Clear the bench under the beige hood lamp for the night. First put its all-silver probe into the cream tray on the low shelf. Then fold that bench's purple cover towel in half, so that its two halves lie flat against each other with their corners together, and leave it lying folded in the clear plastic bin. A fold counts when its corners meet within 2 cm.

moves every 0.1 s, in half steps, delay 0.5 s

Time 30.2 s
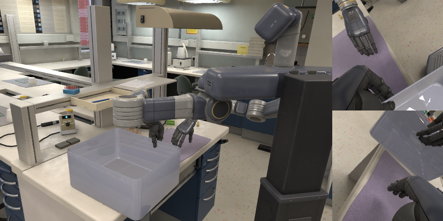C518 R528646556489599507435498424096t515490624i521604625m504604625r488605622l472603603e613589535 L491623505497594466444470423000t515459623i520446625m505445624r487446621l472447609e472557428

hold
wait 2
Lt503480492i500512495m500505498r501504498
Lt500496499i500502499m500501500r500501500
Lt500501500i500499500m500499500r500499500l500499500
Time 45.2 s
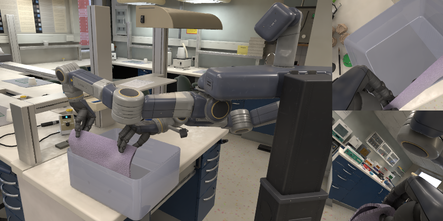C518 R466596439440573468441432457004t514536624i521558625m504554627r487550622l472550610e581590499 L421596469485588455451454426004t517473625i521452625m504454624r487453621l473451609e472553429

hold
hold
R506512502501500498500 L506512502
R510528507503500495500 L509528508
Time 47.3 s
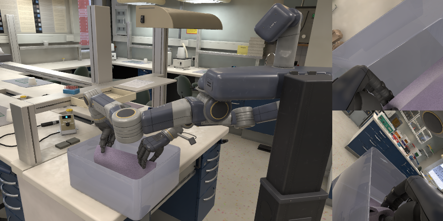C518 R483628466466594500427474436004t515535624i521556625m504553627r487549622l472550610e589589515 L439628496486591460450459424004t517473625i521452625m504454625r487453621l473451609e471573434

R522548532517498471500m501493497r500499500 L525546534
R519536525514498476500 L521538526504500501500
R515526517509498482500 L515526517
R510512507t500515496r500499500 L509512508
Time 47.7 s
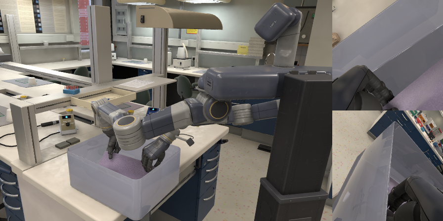C518 R489639475489598513426501432004t515534625i521555625m503552626r488548622l472549610e585585511 L444640504487592464449463423004t517472625i521452625m504454625r487453621l473451609e472580438

hold
hold
R503500499i500496498
R503500499501500498500t500516495m500493497
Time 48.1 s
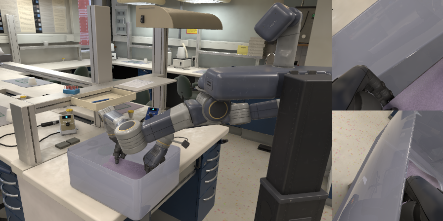C518 R493648481508597523430522432004t516533625i521553625m504551626r487548622l472549610e581583505 L449648511487593467448465422004t517472625i521452625m504454625r487453621l473451609e472585440

Ri500496499
hold
hold
R504498498
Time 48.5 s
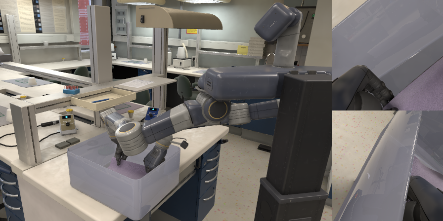C518 R494650482511596525431525432004t516533625i521553625m504551626r487548622l472549610e580583503 L450650512487594468448466422005t517472625i521452625m504454625r487453621l473451609e473586441

Rt500512496i500499499m501498498r500503500l499503500 Lt499489497i500503499m500499500r500496501l498496501
Rt500500498i500509501m501510500r499515501l498513501 Lt499498499i501489502m499488501r499488501l497487501
Rt499489499i500518501m501518500r499523501l499521501 Lt498506500i500479501m499477501r499479502l499474501
Rt499485500i500519501m501521501r500525501l501521500 Lt498510500i500477500m500476500r500481500l500480500
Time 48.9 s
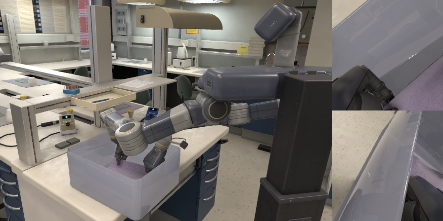C518 R494650483512596525431526432004t516533625i521553625m503550626r487548622l472549610e579583502 L450650512487594468448466422005t517472625i521452625m504454625r487453621l473451609e473586441

Ri500514500m500515499r501514499 Li500483498m500485499r501489499
Rt500494500i500506500l502507499 Li500492499m500493499r501491499l502494498
Rl501504499
Lm500498500
Ll500499500
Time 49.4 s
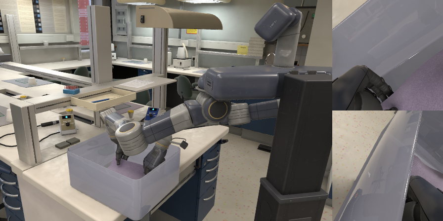C518 R494650482512596525431526432021t515528624i521565626m504563626r486565623l471565611e579583502 L450650512487594468448466422021t516474624i521438626m504437626r486437623l470433611e473586441

hold
R503482499 L503480499
R503462499 L503458499m500499500
R504444498 L503440499e491470496
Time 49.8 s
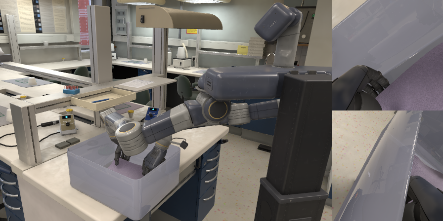C518 R494650482512596525431526432040t515519624i521574626m504574625r487575622l473577609e579583502 L450650512487594468448466422040t515481624i521426625m504427625r487425622l473423609e473586441

R504438498 L504434498e489466498
R506426499496504507500 L502420497e489462498
R506414502488510514500 L501406498e489456498
R505404503484512520500e529480558 L503396499e489452502
R506398502483512522500 L504392501m500501500e489448505
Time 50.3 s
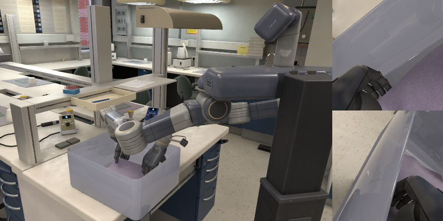C518 R494646483512596525431526432040t515519624i521575626m504574625r487575622l473577609e579581504 L450646512487594468448466422040t515481624i521425625m504426625r487425622l473423609e472584441

R513398506481514521500 L519398496499500497500e493450500
R518402512480514523500 L539408492
R534416528483516518500 L567440487499498494500
R551436546489516509500 L593476483497496493500
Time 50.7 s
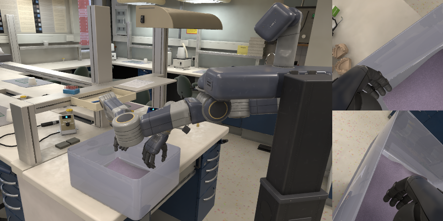C518 R494630482507597521428520434040t515519624i521575626m504574625r487575622l473577609e582577511 L449629512486594468448466422040t515481624i521425625m504425625r487425622l473423609e470575439

R565460561493516503500 L608498483498496492500e509512472
R573480568494516498500e569506551 L610502482498498492500e509510475
R575490572495514497500e573508546 L606502482498498492500e509512482
R575492572495514497500e574512537 L599506485498498492500e506516487
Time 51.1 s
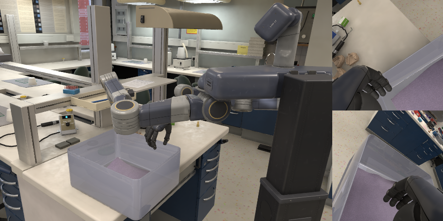C518 R495609484492599507420498440040t515519624i521575626m504574625r487575622l473577609e590574524 L453607512487594468448466422040t515481624i521425625m504426625r487425622l473423609e469565439

R576492570497514498500e573512532 L571518487497498493500
R576492570497512498500e576514527 L538532494
R575494572495512497500e575512521 L514528497
R574494573495514497500e575512517 L504512498
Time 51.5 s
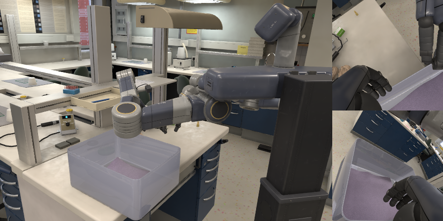C518 R510599498488599502412490453040t515519624i521575626m504574625r487575622l473577609e609576538 L478605508493594466447468421040t515481624i521425625m504426625r487425622l473423609e471567432

R573492571497514498500e573508513
R571492567497514498500
R561492553498510496500
R542494538499508497500
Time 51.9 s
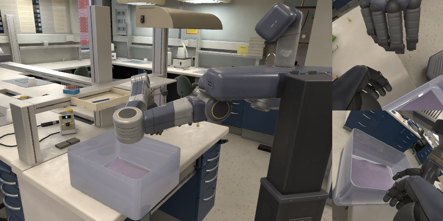C518 R526597514489599500408490462040t515519624i521575626m504574625r487575622l473577609e626579544 L491610506497594465447469421040t515481624i521425625m504426625r487425622l473423609e472571430

R523496520
hold
R503500499
hold
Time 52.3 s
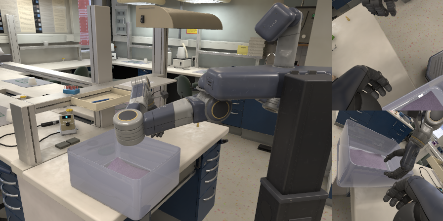C518 R540596528491600498405490471040t515519624i521575626m504574625r487575622l473577609e638581546 L491610506497594465447469421040t515481624i521425625m504426625r487425622l473423609e472571430

hold
L491486499
L474470499
L448466499506500502500
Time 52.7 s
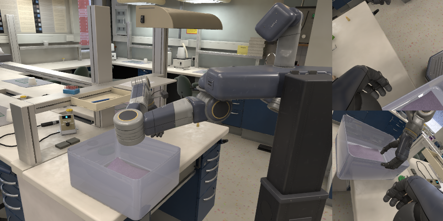C518 R546595533492600498404491474040t515519624i521575626m504574625r487575622l473577609e643582546 L491610506497594465447469421040t515481624i521425625m504426625r487425622l473423609e472571430

L420474497513502502500e503494492
L404484496518504502500e504500491
L400494495518504505500e503510495
L400504495520504506500e503516499
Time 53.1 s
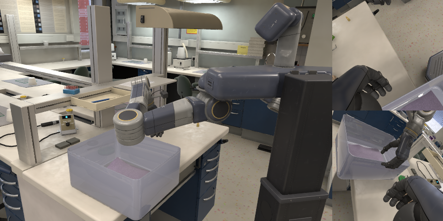C518 R546595533492600498404491474040t515519624i521575626m504574625r487575622l473577609e643582546 L490609506497594465447469421040t515481624i521425625m504426625r487425622l473423609e472571430

L404514496521504504500e504516498
L419532499517504504500
L441554502509502504500
L465570505
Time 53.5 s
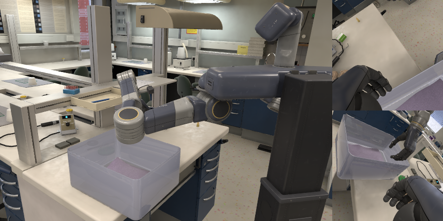C518 R546595533492600498404491474040t515519624i521575626m504574625r487575622l473577609e643581546 L474604506496596473446475419040t515481624i521426625m504426625r487425622l473423609e472569428

L482580505e505534511
R504498498 L491582506e506532509
L491582506e508538513
L491580506e506534516
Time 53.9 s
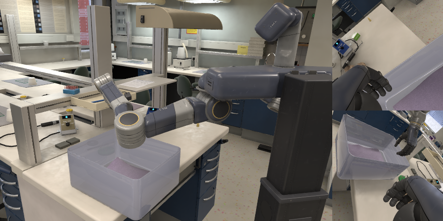C518 R546595533492600498404491474040t515519624i521575626m504574625r487575622l473577609e643581546 L453608506493599487445485418040t515481624i521426625m504426625r487425622l473423609e473573428

L493578507
L497566505
L499550504
L504538505
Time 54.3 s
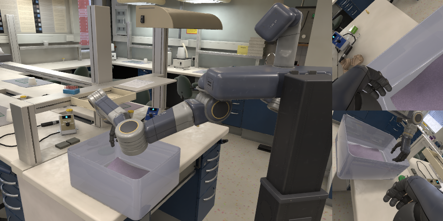C518 R546595533492600498404491474040t515519624i521575626m504574625r487575622l473577609e643581546 L446627508492599488445486418040t515481624i521425625m504426625r487425622l473423609e474583432

L507532504
L507530504
L507528504
L505520503
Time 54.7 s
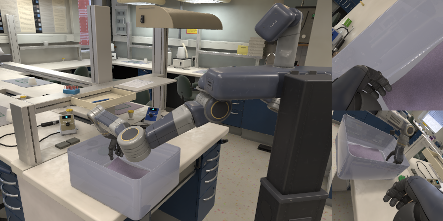C518 R546595533492600498404491474040t515519624i521575626m504574625r487575622l473577609e643582546 L444643510492599488445486418040t515481624i521426625m504426625r487425622l473423609e476589435

hold
L502484497m500498501e494488498
L501460496500500500500e490478493
L501436496e489472491
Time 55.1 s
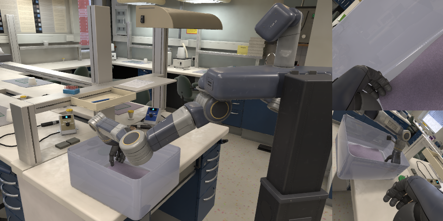C518 R546595533492600498404491474040t515519624i521575626m504574625r487575622l473577609e643582546 L445650511492599488445486418040t515481624i521425625m504426625r487425622l473423609e477592436

L504422493e491468489
L510408492e489462488
L513394492e486456488
L514390493e487454491
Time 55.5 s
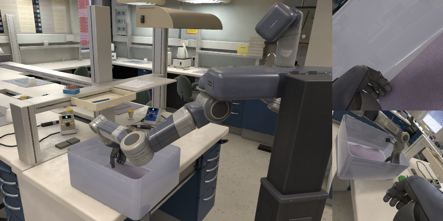C518 R546595533492600498404491474040t515519624i521575626m504574625r487575622l473577609e643581546 L446651512492599488445486418039t515481624i521426625m504427625r487425622l473423609e477592436

L516390491e487450494
L532398492498500499500e490452493
L552410491494498498500e493458493
L578440492488498497500e497468491
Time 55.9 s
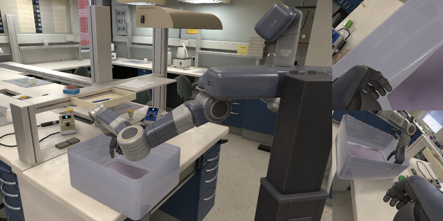C518 R546595533492600498404491474040t515519624i521575626m504574625r487575622l473577609e643581546 L446635511492599489445486418040t515481624i521426625m504426626r487425622l473423609e475585433

L599474492483498496500
L610494494482496495500
L610500494481496497500e498492499
L605502494482496498500e496488507
